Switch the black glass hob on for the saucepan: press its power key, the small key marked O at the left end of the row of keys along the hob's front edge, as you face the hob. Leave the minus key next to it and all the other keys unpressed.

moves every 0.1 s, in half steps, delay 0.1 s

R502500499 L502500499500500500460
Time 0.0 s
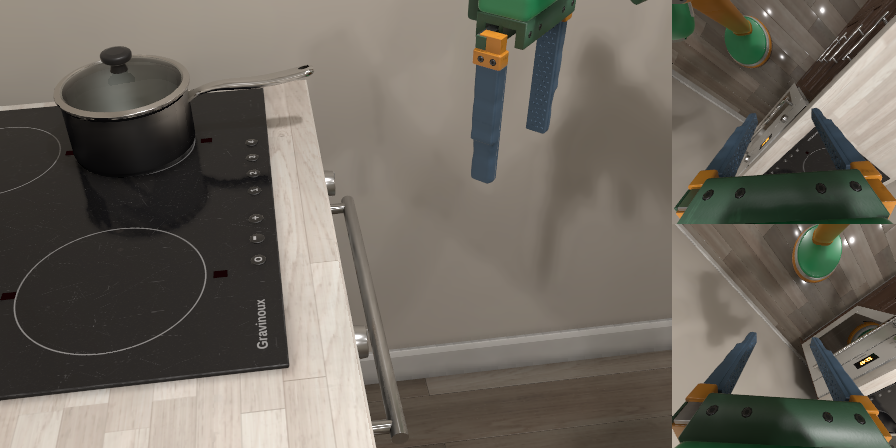C537 R605596511500600499438499422080e649555495 L534589390500600500438500422080e569549360

L492504506501500502460
L476510516503498507460e480508504
L456518529507494512460e466518506
L439526541510492513468e462518514
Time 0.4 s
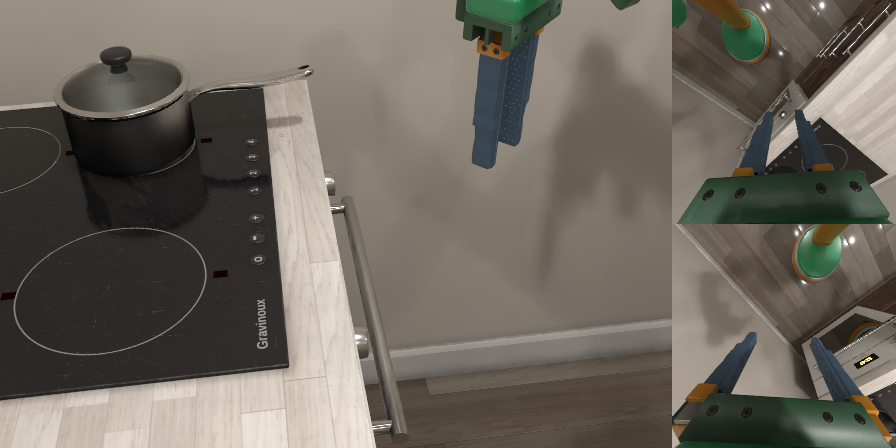C537 R605596511500600499438499422080e649555495 L530590393497600501439499421021e567550360

L425532549511490517500e465514521
L418536554511490521500e464516522
R504500498 L418538554512490523500e462520523
L418540554514490522500e462524523
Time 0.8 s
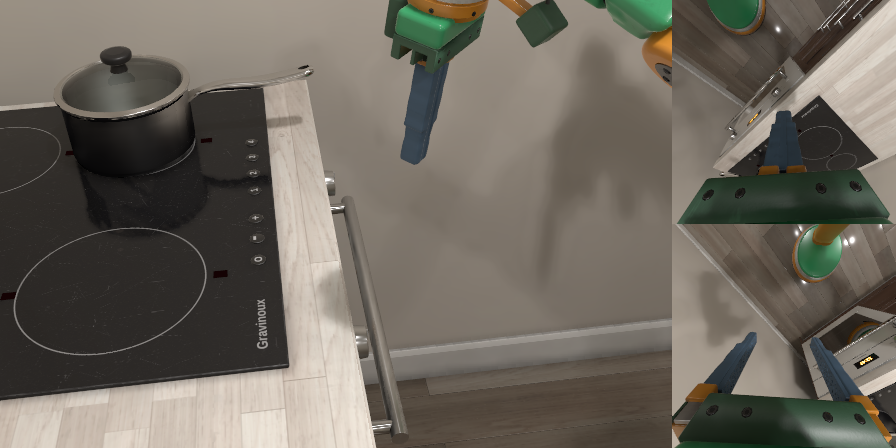C537 R605596511500600499438500422080e649555495 L513598404484598507445498416000e558554365

L418544554514490522500e466524527
L418546554514490522500
L420548553514490522500
L424552551514490522500
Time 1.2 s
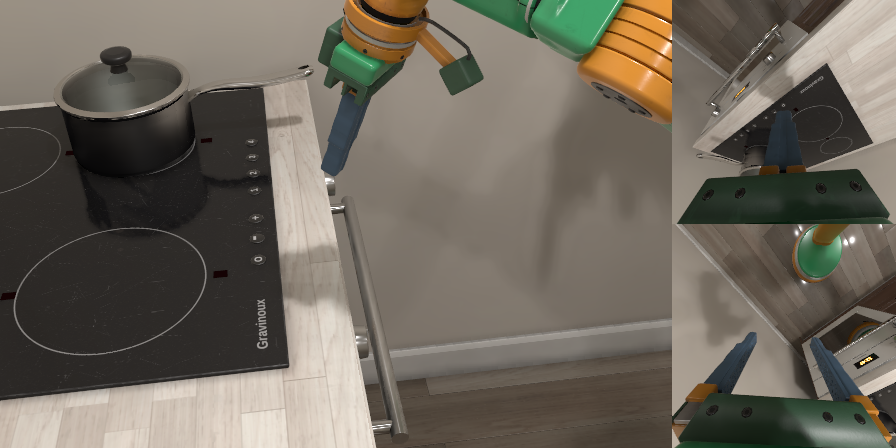C537 R605596511500600499438500422080e649555494 L494609415469594514453497412000e551559372

L429558547515490524500e470536526
L432566544515490524500
L445568534513490521500
L461566525512492519500
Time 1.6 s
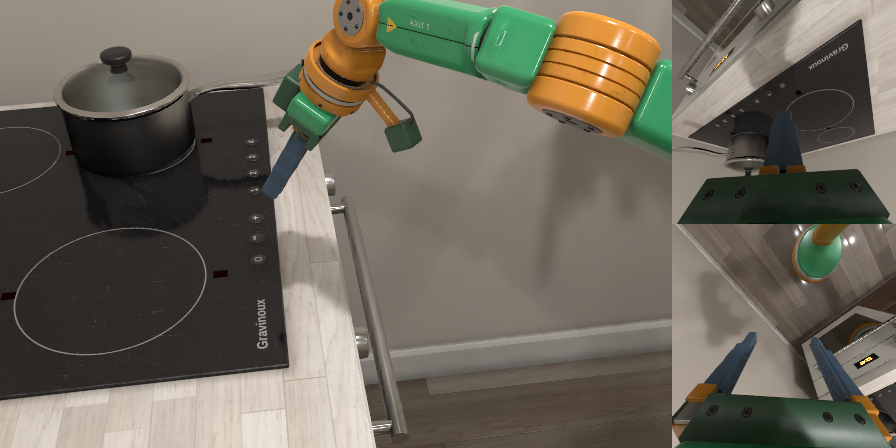C537 R605596511500600499438499422080e649555494 L478623425453586518461498408000e544566378

L476558516511494515500
L490544506506496510500
L498526501505498507500
hold
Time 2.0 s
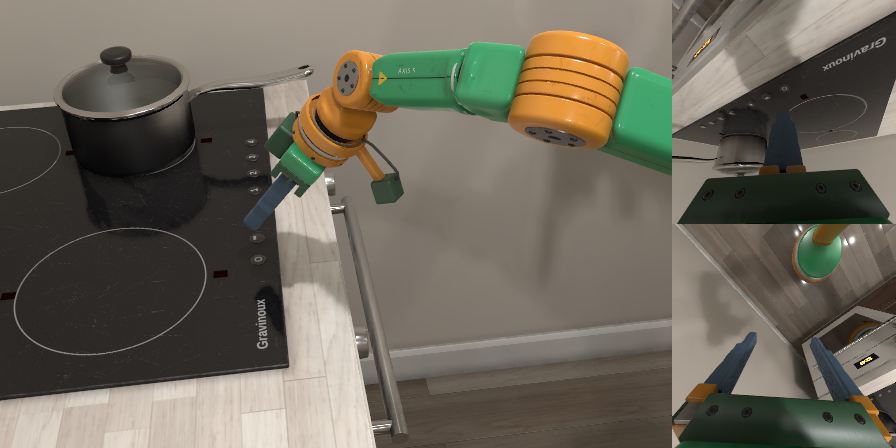C537 R605596511500600499438499422080e649555494 L473634428444580521465500406000e541570382

hold
hold
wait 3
L506500498
hold
